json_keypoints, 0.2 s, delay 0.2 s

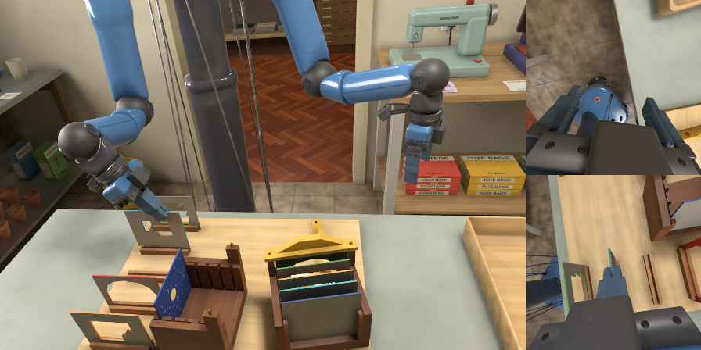R 471 -176 141, 16 51 -85, 94 -35 -3, 1. L 469 432 122, 0 0 -100, 71 -71 0, 94. Base. Camera 1178 -28 675, -82 10 -57, 19 98 -11
{"right": {"points": [452.4, -237.0, 242.7, 461.0, -172.5, 141.3, 481.1, -179.9, 140.6]}, "left": {"points": [468.7, 432.0, 241.8, 509.1, 392.0, 121.7, 428.4, 472.5, 121.8]}, "base": [0.0, 0.0, 0.000]}

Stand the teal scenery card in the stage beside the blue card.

{"right": {"points": [461.1, -215.9, 290.1, 486.1, -155.3, 189.0, 502.9, -166.8, 188.4]}, "left": {"points": [468.8, 431.9, 241.8, 509.2, 391.9, 121.7, 428.5, 472.4, 121.8]}}
